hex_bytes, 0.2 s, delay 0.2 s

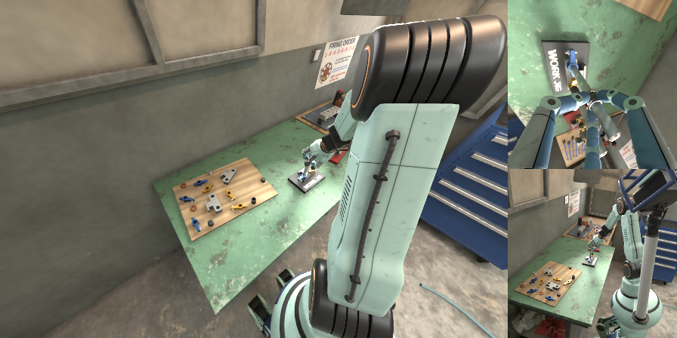R 257 528 564, -10 87 49, -18 -50 85, 17, tips 0 -13 145, 14 9 147, -17 11 147. Base. Head -37 47. Camera 709, 0 73 69, 100 0 0

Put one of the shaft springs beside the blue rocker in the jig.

7FF6E499E7DC7FC7FAFB87F38047F68037FF8027F3802800800800800800800
